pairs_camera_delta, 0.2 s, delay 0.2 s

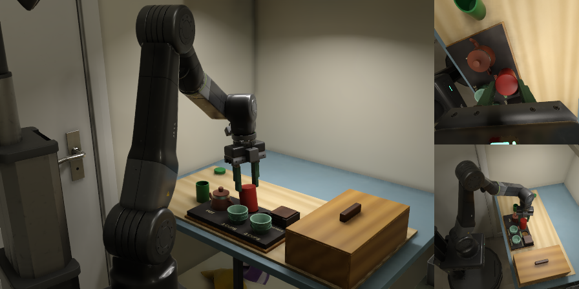R 85 115 1344, 7 97 24, 85 -18 49, 47. Base. Camera 641, -3 -95 -32

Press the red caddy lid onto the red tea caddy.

position x=+5 y=+13 z=-5 rotation rx=+7.4 ry=-1.0 rz=+3.9 grip=-10 | base forward=+0 left=+0 turn_left=+0.0
